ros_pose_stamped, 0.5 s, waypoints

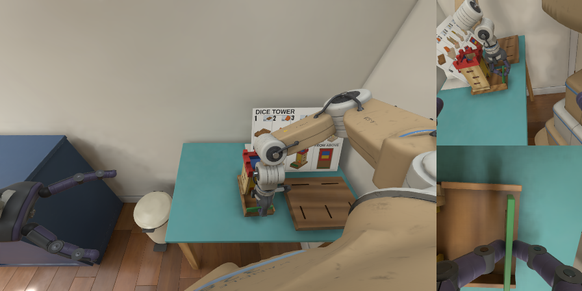R 251 -320 55, -2 -6 -100, -90 43 0, 0, tips 0 -10 145, 0 7 146. L 321 83 367, -29 -86 -43, -89 41 -22, 126, tips 0 75 146, 0 -74 147. Base. Camera 87 -41 692, 60 -35 -72, -50 -86 0
right_pose: {position: {x: 0.2507, y: -0.3195, z: 0.0553}, orientation: {x: 0.533, y: -0.845, z: 0.018, w: 0.025}}
right_gripper: {position: 0.0002}
right_thumb: {thumb_x: 0.0000, thumb_y: -0.0095, thumb_z: 0.1448}
right_index: {index_x: 0.0000, index_y: 0.0072, index_z: 0.1462}
left_pose: {position: {x: 0.3213, y: 0.0830, z: 0.3665}, orientation: {x: 0.407, y: -0.740, z: 0.362, w: 0.394}}
left_gripper: {position: 0.1261}
left_thumb: {thumb_x: 0.0000, thumb_y: 0.0746, thumb_z: 0.1460}
left_index: {index_x: 0.0000, index_y: -0.0741, index_z: 0.1465}
base: {forward: 0.0000, left: 0.0000, turn_left: 0.000}

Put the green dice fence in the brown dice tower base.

right_pose: {position: {x: 0.2506, y: -0.3226, z: 0.0442}, orientation: {x: 0.533, y: -0.846, z: -0.001, w: -0.009}}
right_gripper: {position: 0.0000}
right_thumb: {thumb_x: 0.0000, thumb_y: 0.0033, thumb_z: 0.1386}
right_index: {index_x: 0.0000, index_y: -0.0139, index_z: 0.1348}
left_pose: {position: {x: 0.3215, y: 0.0829, z: 0.3665}, orientation: {x: 0.407, y: -0.741, z: 0.363, w: 0.393}}
base: {forward: 0.0006, left: -0.0002, turn_left: 0.000}
